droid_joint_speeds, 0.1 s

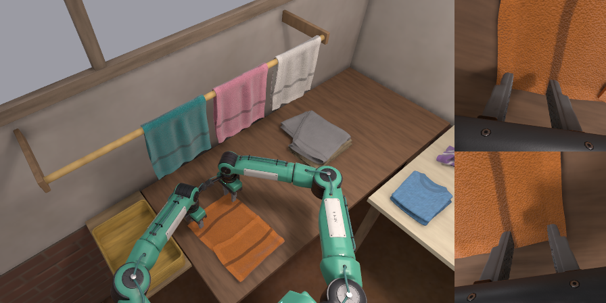R joints 92 45 -95 82 96 -88 -57, 668 -305 55, -5 5 -100, 100 5 -5, 39. L joints 99 -5 -109 59 113 -77 -22, 654 -122 53, -5 -6 -100, -99 -15 6, 39. Torso joints 464. Base. Camera 34 140 1258, 53 -37 -76, -61 -79 -4

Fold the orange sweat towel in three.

[-0.09, -0.20, 0.00, -0.41, 0.01, -0.04, -0.21, 0.64, -0.19, -0.17, 0.05, -0.53, 0.02, -0.15, -0.31, 0.65, 0.000, 0.000, 0.000, 0.00]
